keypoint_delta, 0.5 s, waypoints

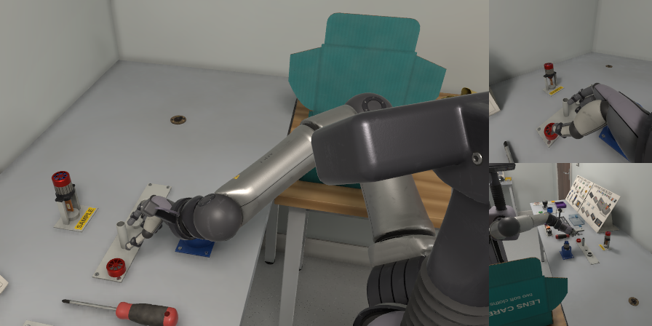R -189 569 562, -74 66 -11, -15 0 99, 28, tips 13 11 105, 13 68 106, 6 37 62, -8 34 55. Base. Camera 658, 0 60 80, 100 -1 0

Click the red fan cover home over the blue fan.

R478566480489497514500497524t501500500i500500500m500500500r500500500 B500500500
